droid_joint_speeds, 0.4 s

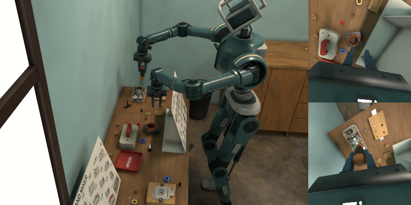R joints 81 44 -87 71 -95 86 -40, 559 -317 210, -1 -1 -100, -92 40 0, 31. L joints 83 19 -97 82 -95 80 -26, 497 56 182, 0 -1 -100, -100 -1 0, 30. Torso joints 476. Base. Camera 654 1619 1275, -8 -82 -56, -100 8 2

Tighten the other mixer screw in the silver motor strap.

[0.10, -0.06, 0.02, -0.13, 0.03, 0.09, -0.90, 1.00, 0.00, 0.00, 0.00, 0.00, 0.00, 0.00, 0.00, 0.73, 0.000, 0.000, 0.000, 0.000]
